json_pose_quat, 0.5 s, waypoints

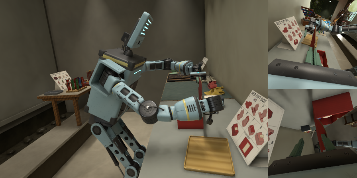R 611 -157 162, -6 92 -40, -100 -6 -1, 61. L 570 103 257, 5 -96 -26, -100 -5 1, 2. Base. Camera 536 -1249 546, -31 93 -22, 95 29 -11
{"right": {"position": [0.611, -0.157, 0.162], "rotation": [0.377, -0.611, 0.571, 0.399], "gripper": 0.061}, "left": {"position": [0.570, 0.103, 0.257], "rotation": [0.419, 0.579, -0.545, 0.438], "gripper": 0.002}, "base": [0.000, 0.000, 0.000]}

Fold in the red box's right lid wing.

{"right": {"position": [0.579, -0.100, 0.170], "rotation": [0.377, -0.613, 0.570, 0.397]}, "left": {"position": [0.571, 0.104, 0.257], "rotation": [0.417, 0.582, -0.542, 0.440], "gripper": 0.003}}
